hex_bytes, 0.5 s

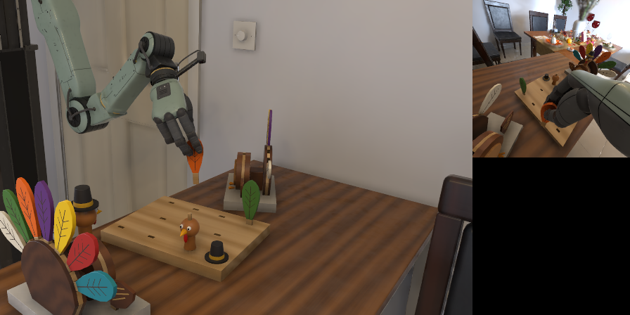R -87 310 1004, 40 92 1, -6 4 -100, 1, tips 19 44 148, 30 63 150, 7 65 149, -14 51 68. Camera 477, 1 32 95, 100 -4 0

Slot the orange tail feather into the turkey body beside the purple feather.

A877827FCA578B5400FFD800800800800800800800800800800800800
